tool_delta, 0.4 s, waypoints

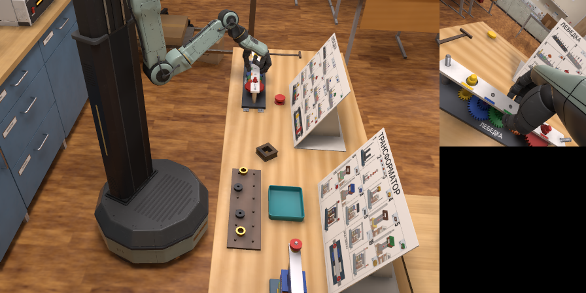R 172 969 1611, 1 100 1, 100 -1 -7, 34, tips 19 29 149, 30 82 150, 7 82 150, -14 52 68. Base. Camera 1053, 1 66 75, 100 -2 0

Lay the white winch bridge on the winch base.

R500500501500500500518t500491500i500509499m500509499r500497507 B500500500
